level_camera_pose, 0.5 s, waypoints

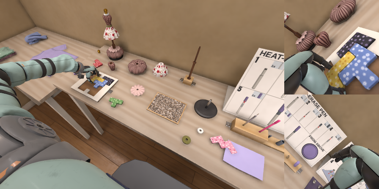R 638 260 -9, 0 100 0, 48 0 88, 81, tips 13 -10 103, 18 89 104, 3 89 105. L -312 549 564, 3 100 -2, -51 -1 -86, 30, tips 13 -11 104, 12 -69 105, 5 -38 53. Base. Head 29 48. Camera 566, -3 79 62, 100 4 0
R659565248500600500548500588081t500500500i500500500m500500500 L422637391503600498449499414030t500500500i500500500m500500500 B500500500 E500500

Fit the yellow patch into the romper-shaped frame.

L422637391503600497449499414039t500508500i500492500m500501503
